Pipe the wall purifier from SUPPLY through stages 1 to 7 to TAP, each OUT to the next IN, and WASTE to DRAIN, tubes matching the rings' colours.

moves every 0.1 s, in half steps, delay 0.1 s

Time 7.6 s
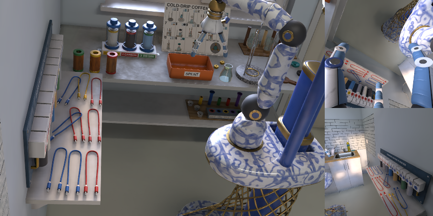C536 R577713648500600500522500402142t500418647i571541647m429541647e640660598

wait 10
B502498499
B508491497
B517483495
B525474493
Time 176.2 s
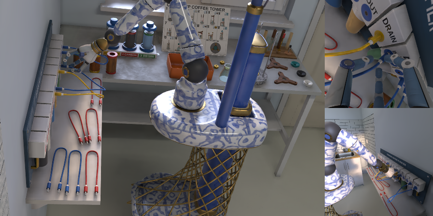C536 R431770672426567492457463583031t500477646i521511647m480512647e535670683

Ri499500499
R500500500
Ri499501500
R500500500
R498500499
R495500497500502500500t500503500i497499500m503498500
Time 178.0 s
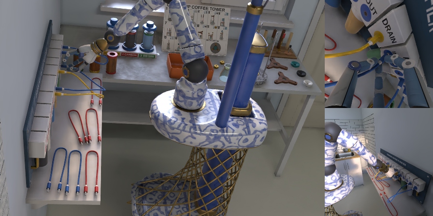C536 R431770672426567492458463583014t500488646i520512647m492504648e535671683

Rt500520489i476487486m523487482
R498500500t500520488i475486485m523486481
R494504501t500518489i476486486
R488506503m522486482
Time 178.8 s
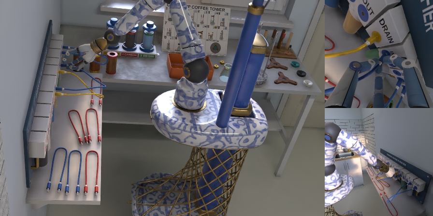C536 R430769672425566492458462583008t500491646i517509644m494503646e534671684

R467510501
R467510499
R467510499
R473508500t500521488i480490491
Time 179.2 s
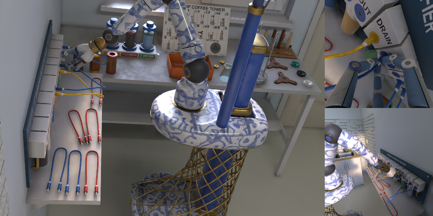C536 R428770672425566492458463583009t500489647i516508642m492499645e533672684

hold
hold
hold
R480508501
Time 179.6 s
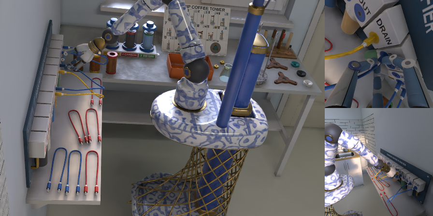C536 R428770672426566492458463583009t500489647i516507642m492499645e533672684

R488508501
R498506499
R505506497
R505506497
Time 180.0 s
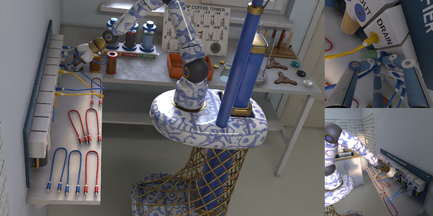C536 R428770672425566492458462583009t500489647i517508643m492500646e533672684

R506506499
R504506499
hold
hold
R500500500500500500500
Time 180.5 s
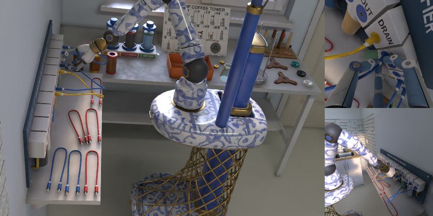C536 R429770672425565492459462583008t500491646i517510644m493502646e534672684

hold
hold
hold
Rt500518489m521489484
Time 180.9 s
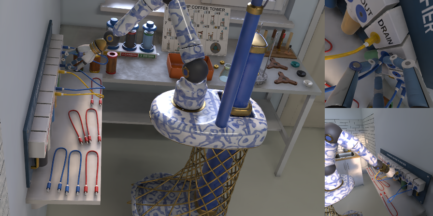C536 R429770672424564492459462583008t500491646i517510644m493502646e534672684

R504504501501500494500t500509494i486492495m512495491
R506504501t500496498i495497500m498503498
R506506501499500494500t500490500i499500502m491507500
Rt500490501i499499502m490507501
hold
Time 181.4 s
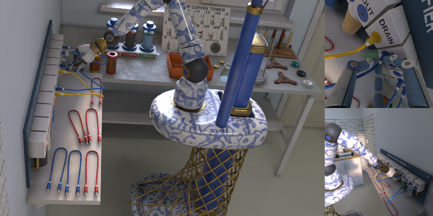C536 R429770672425566493459462583012t500488645i518510645m492504645e534671684

Ri497498500m496502501
R500502500t500500501i496498500
Rt500501500i495497500
R502500500i495497499
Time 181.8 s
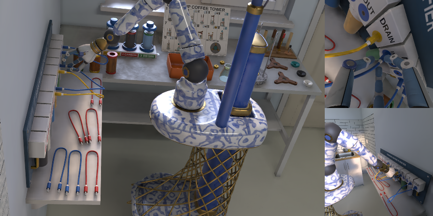C536 R430770672426567492458463583025t500480647i519511648m483510646e535671684

R506492501503498497500i494497498
R515478501510494491500
R525466492519490483500
R530464468529484475500i501500500
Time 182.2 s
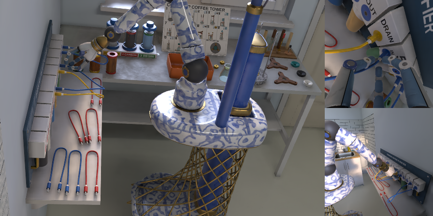C536 R432767672429570493454461580021t500481647i514508646m483510646e536669681

R530468444536480469500i502501500
R525478420538478469500e494464370
R522486409538480469500i502501500e490482385
R519494405540480468500e488494402
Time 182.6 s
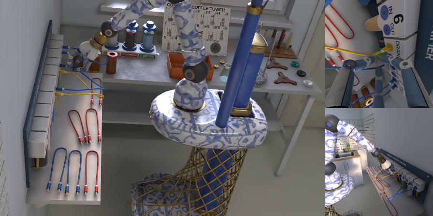C536 R439762659445584503434455560022t500481647i516509646m483510646e537659658

R520496401542478468500
R520496399538476469500
R520496399532474468500
R520498401522468470500
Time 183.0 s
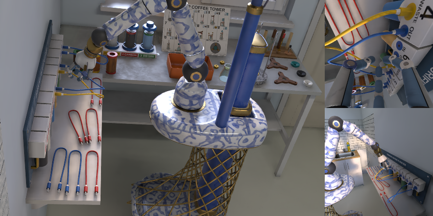C536 R444762639463591520416458535022t500481647i517509646m483510646e534659641

R520500401510462471500
R521500403500458471500
R520504407491456471500
R518518420487454470500
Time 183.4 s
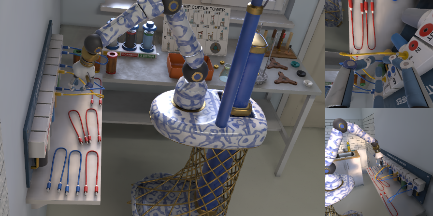C536 R449762618477596518403476506022t500481647i517509646m483510646e530662636

R513536440487454470500
R506564466487454472500
R503590485486458475500
R501608496489468480500
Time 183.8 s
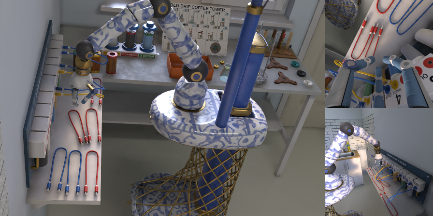C536 R452772607494600505403496474022t500481647i517509646m483510646e520668637

R500614500493478487500
R502606500
R502586501
R502562501e474530502
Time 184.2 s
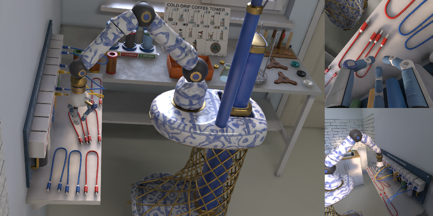C536 R453795606503600500408503462022t500481647i517509646m483510646e507680639

R500540500e482522504
R500520500e492512500
R500508500e498504499
Re498500499
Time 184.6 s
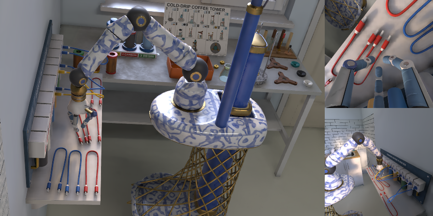C536 R453803606502600500407502462022t500481647i517509646m483510646e503685639

R500500502
hold
R500500500
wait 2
R500506500500498500500
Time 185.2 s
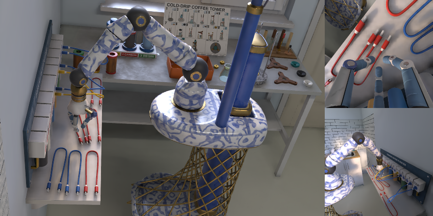C536 R453803606502600500407502462022t500481647i517509646m483510646e502685638

R500516500
R500524498500496502500
R500528498
R500526498499498502500
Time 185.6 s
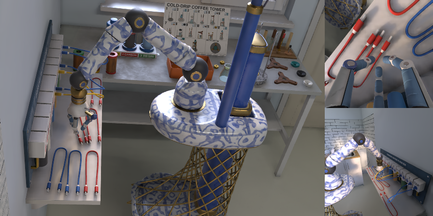C536 R453807606501600500408501460022t500481647i517509646m483510646e501686638

R498524500499498502500
R500520502
R500516500t500501500i499500500m501500500
R500514500t500502499i498499499m502499499
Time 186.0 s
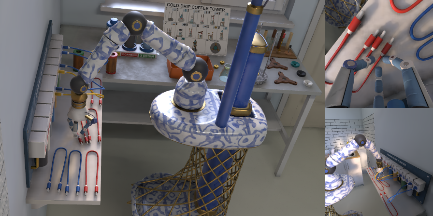C536 R453812606500600500409500459022t500481647i517509646m483510646e499689637

R500512500t500507497i492495496m508495496
R500508500t500502500i498499500m502499500
Rt500504499i494497498m506497498
Rt500510495i488493493m512493493
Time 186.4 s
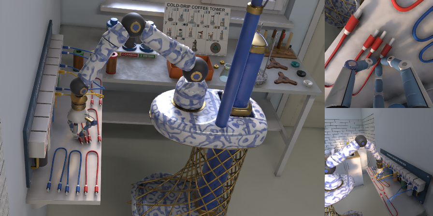C536 R453814606501600500409500459013t500486645i512507645m487507645e498691637

Rt500516491i480489487m520488487
Rt500516492i482489488
Rt500515492
Rm514490490
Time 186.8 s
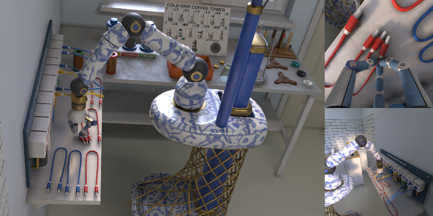C536 R453814606500600500409500459003t500488644i507505643m495506642e498691637

Rt500515492i484490489
hold
hold
Rt500516491
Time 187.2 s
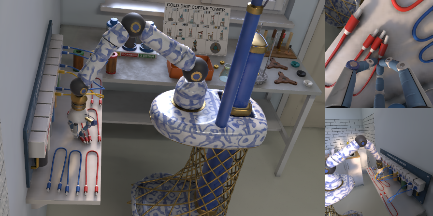C536 R453814606500600500409500459002t500488645i507505643m496506642e498691637

R500492498m513489490
R501470496502504501500
R503438493502508501500
R503400487503512503500
R503374485505516503500
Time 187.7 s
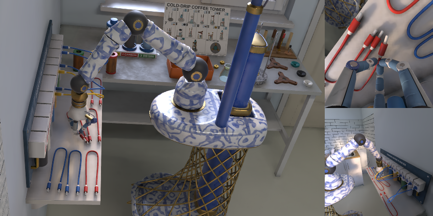C536 R453807605500600501408500462002t500488645i507505643m496506642e501686636

R504364483505520503500
R503366485505526503500
R506372488505534505500
R506378492508542506500
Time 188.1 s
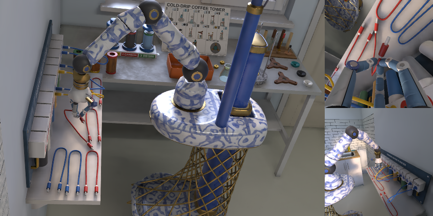C536 R453780602497600504403498476002t500488645i507504643m496506642e514672634

R509384496508550506500
R507386496506554507500
R508388498506556509500t500517491
R510388498508556508500
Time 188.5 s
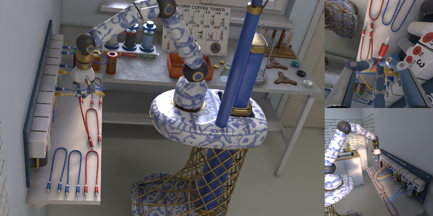C536 R455754601494599510401493510002t500488645i507504643m496506642e526664631

R509388496508554508500
R507388496508554508500i483490488
R508390498508556508500m513488489
R508396492506554509500
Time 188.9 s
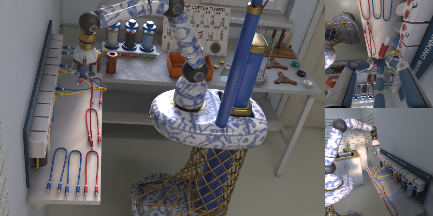C536 R457730600493598518414485548002t500489645i507505643m496506642e532661629

R507414478502554508500
R505440460496552509500
R504476436489550513500
R503506423481548515500e494508485
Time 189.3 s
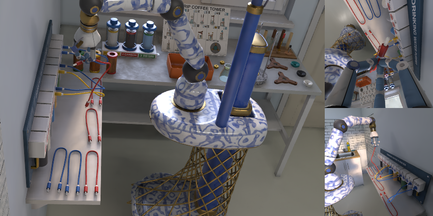C536 R458712596495598521440480578002t500489645i507505643m496506642e531663624

R502532438477548516500
R500550463477548516500
R501564487475548518500
R501574504477546518500
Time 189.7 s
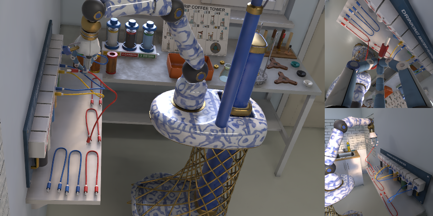C536 R459717583489599510474488596002t500489645i507505643m496506642e532662623

R498576519479540515500
R492578528482534512500
R489580542488522509500
R487580550493512506500
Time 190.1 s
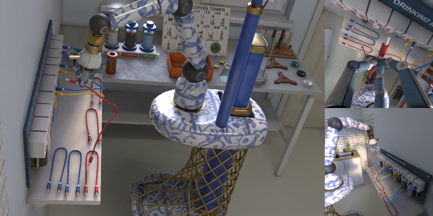C536 R458733585480598500505501600002t500489645i507505643m496506642e539658627

R485580559
R482582564
R480582566
R481580560
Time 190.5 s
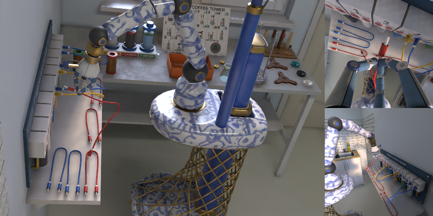C536 R454751597477597498510505599002t500489645i507505643m496506642e537659630

R481578550
R479572536
R480560519
R483546506
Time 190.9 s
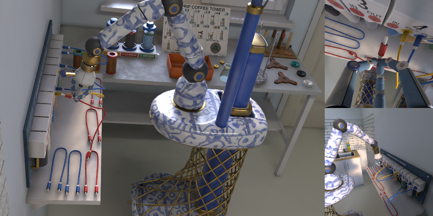C536 R450768608477597498510505599002t500489645i507505643m497506642e529662631

R488530501
R494518499
R496510499500500500500
hold
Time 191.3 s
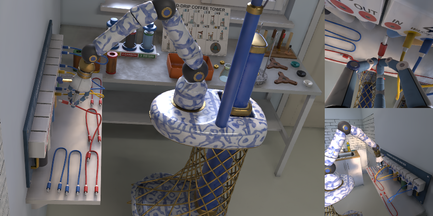C536 R447775609477597498510505599002t500489645i507505643m497506642e524666630

hold
hold
hold
hold
